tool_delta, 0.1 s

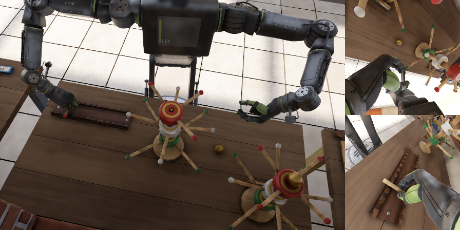R -434 1035 671, -4 100 0, 98 4 -18, 7, tips 15 36 124, 24 58 126, 6 59 125, -10 42 56, -22 42 51. L 302 796 527, -86 21 46, -9 -96 27, 30, tips 15 -24 125, 23 -69 125, 6 -69 125, -10 -40 66, -22 -39 59. Base. Camera 1073, 4 85 52, 100 -5 0

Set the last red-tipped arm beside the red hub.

R496507474501500502493t501512496i499493498m500494498r500500501l501499501 L500500500500500500501t500500500i500500500m500500500r500500500l500500500 B500500500
